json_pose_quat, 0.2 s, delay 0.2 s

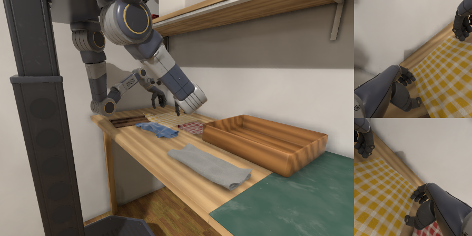R 506 112 819, 2 0 -100, 97 22 2, 46, tips 15 17 124, 21 77 125, 4 77 125, -13 78 122, -28 79 109. L 482 326 820, 2 0 -100, -100 -2 -2, 45, tips 15 -17 124, 21 -77 126, 4 -77 125, -12 -77 121, -27 -79 109. Base. Camera -116 -705 1070, 56 78 -27, 81 -58 1
{"right": {"position": [0.506, 0.112, 0.819], "rotation": [0.007, 0.624, 0.781, 0.008], "gripper": 0.046, "thumb": [0.015, 0.017, 0.124], "index": [0.021, 0.077, 0.125], "middle": [0.004, 0.077, 0.125], "ring": [-0.013, 0.078, 0.122], "little": [-0.028, 0.079, 0.109]}, "left": {"position": [0.482, 0.326, 0.820], "rotation": [0.007, -0.713, 0.701, -0.009], "gripper": 0.045, "thumb": [0.015, -0.017, 0.124], "index": [0.021, -0.077, 0.126], "middle": [0.004, -0.077, 0.125], "ring": [-0.012, -0.077, 0.121], "little": [-0.027, -0.079, 0.109]}, "base": [0.000, 0.000, 0.000]}

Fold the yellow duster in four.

{"right": {"position": [0.505, 0.108, 0.790], "rotation": [0.007, 0.627, 0.779, 0.007], "thumb": [0.015, 0.016, 0.124], "little": [-0.028, 0.080, 0.109]}, "left": {"position": [0.479, 0.324, 0.792], "rotation": [0.006, -0.718, 0.696, -0.009], "gripper": 0.046, "thumb": [0.015, -0.016, 0.124], "index": [0.021, -0.077, 0.125]}}
